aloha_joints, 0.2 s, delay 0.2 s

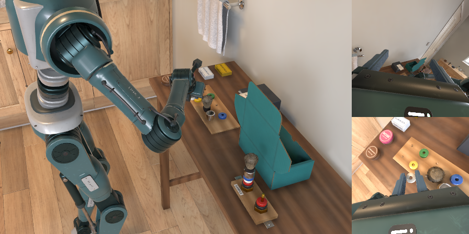R joints 36 42 -65 109 -137 49 12, 450 -67 66, 40 51 -76, 77 -64 -2, 25. L joints 0 75 33 136 -70 38 8, 388 209 520, 65 -76 -7, -73 -64 23, 110. Torso joints 482. Base. Camera -71 -1198 962, 29 72 -63, 93 -38 -1
[-0.007, 1.303, 0.576, 2.380, -1.227, 0.655, 0.145, 1.00, 0.631, 0.727, -1.137, 1.908, -2.395, 0.850, 0.217, 0.23, 0.482, 0.000, 0.000, 0.000]

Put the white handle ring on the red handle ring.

[-0.006, 1.304, 0.576, 2.379, -1.227, 0.655, 0.146, 1.00, 0.553, 1.073, -1.108, 2.083, -2.246, 0.696, 0.111, 0.00, 0.482, 0.000, 0.000, 0.000]
